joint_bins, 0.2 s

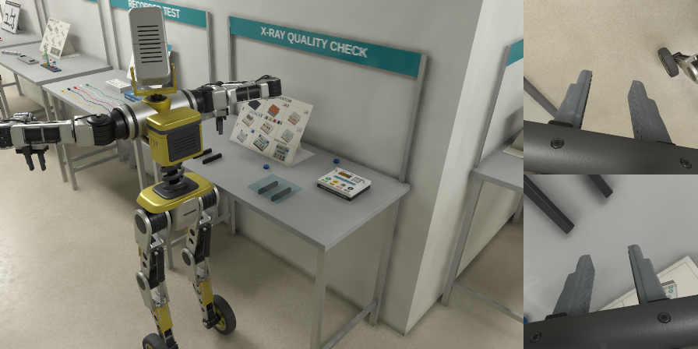R joints 84 112 -96 131 -96 80 135, 233 -427 115, 0 0 -100, 91 -42 0, 35. L joints 99 66 -110 98 -88 78 -13, 440 356 115, 0 0 -100, -69 -72 0, 38. Torso joints 476. Base. Camera -1349 771 984, 64 -59 -49, -68 -73 0

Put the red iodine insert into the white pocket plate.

128 129 128 128 128 128 127 82 128 128 128 129 128 128 129 87 128 140 128 135
